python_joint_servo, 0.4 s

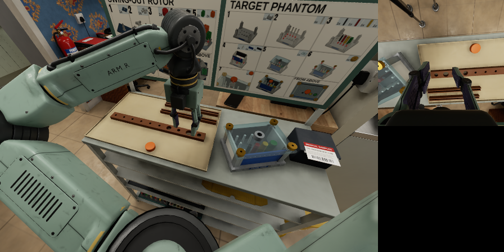R joints -42 107 58 125 -123 -104 133, 519 -142 1021, 0 0 -100, 71 71 0, 51. Torso joints 618. Base. Head -23 47. Camera 230 -31 1347, 63 -27 -73, -39 -92 0
arm.servo_j([-0.730, 1.862, 1.017, 2.174, -2.138, -1.821, 2.323])
arm.gripper.move(0.051)
torso.move(0.618)
base.move(0.000, 0.000, 0.000)
head.move(-0.401, 0.821)

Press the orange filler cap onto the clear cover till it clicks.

arm.servo_j([-0.987, 1.827, 1.107, 2.172, -2.051, -1.784, 2.331])
